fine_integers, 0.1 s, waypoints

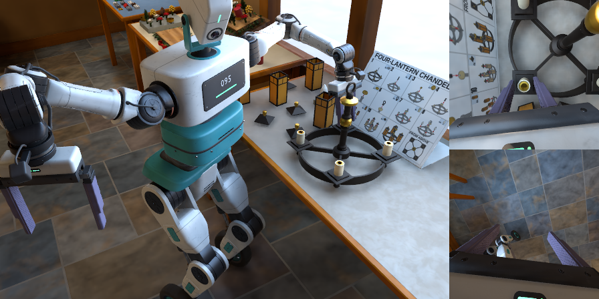R 234 -619 1145, 0 0 -100, -77 -64 0, 128. L 362 455 863, 20 -6 -98, -29 -96 0, 50. Base. Camera 836 -841 1701, -52 62 -59, 79 62 -5
23401,-61888,114485,-28467,13271,2,12800,36172,45503,86328,30611,-4615,3236,4969,0,0,0

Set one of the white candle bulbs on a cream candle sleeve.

23303,-61913,114520,-28567,13198,-44,12800,35556,46291,90328,30675,-4467,3162,4969,-6,1,-1
